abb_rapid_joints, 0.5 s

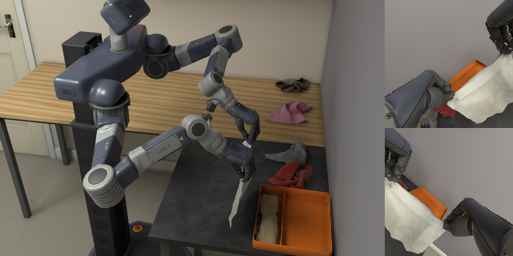R joints 65 82 -72 109 67 -67 30, 524 -231 278, 17 7 -98, 96 22 18, 0, tips 14 41 125, 18 49 125, 4 52 127, -13 47 122, -27 49 109. L joints 12 109 -95 99 60 -77 92, 507 -41 279, 18 -4 -98, -98 6 -18, 0, tips 14 -46 124, 21 -50 126, 5 -48 126, -12 -47 122, -28 -49 109. Torso joints 571. Base. Camera 690 -1295 1129, -25 81 -54, 96 29 -1
T_ROB_R: MoveAbsJ [65.5,81.6,-72.3,108.9,66.5,-66.7,29.8], vmax, fine, tool0;
T_ROB_R: g_MoveTo 0.0;
T_ROB_R: Set_thumb [14.5,41.2,124.9];
T_ROB_R: Set_index [18.4,49.5,125.2];
T_ROB_R: Set_middle [4.4,51.6,126.5];
T_ROB_R: Set_ring [-12.6,47.2,121.9];
T_ROB_R: Set_little [-27.2,49.1,108.8];
T_ROB_L: MoveAbsJ [11.7,108.9,-95.5,99.0,60.1,-76.9,91.6], vmax, fine, tool0;
T_ROB_L: g_MoveTo 0.0;
T_ROB_L: Set_thumb [13.7,-46.2,123.8];
T_ROB_L: Set_index [21.3,-50.3,125.7];
T_ROB_L: Set_middle [4.5,-47.9,126.0];
T_ROB_L: Set_ring [-12.1,-46.9,121.8];
T_ROB_L: Set_little [-27.9,-49.0,108.8];
Set_torso [570.8];
Set_base [0.0,0.0,0.0];

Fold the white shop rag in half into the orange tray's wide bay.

T_ROB_R: MoveAbsJ [65.5,81.6,-72.3,109.0,66.6,-66.7,29.9], vmax, fine, tool0;
T_ROB_R: Set_thumb [16.8,64.4,115.2];
T_ROB_R: Set_index [19.5,37.6,120.6];
T_ROB_R: Set_middle [4.5,43.5,122.4];
T_ROB_R: Set_ring [-12.6,47.6,121.5];
T_ROB_R: Set_little [-27.6,49.4,108.7];
T_ROB_L: MoveAbsJ [11.8,108.9,-95.5,99.1,60.1,-77.0,91.6], vmax, fine, tool0;
T_ROB_L: Set_thumb [16.8,-64.1,116.2];
T_ROB_L: Set_index [19.3,-37.8,120.5];
T_ROB_L: Set_middle [4.9,-40.7,122.0];
T_ROB_L: Set_ring [-12.1,-47.7,121.8];
T_ROB_L: Set_little [-27.9,-49.4,109.2];
Set_base [0.8,0.0,0.0];
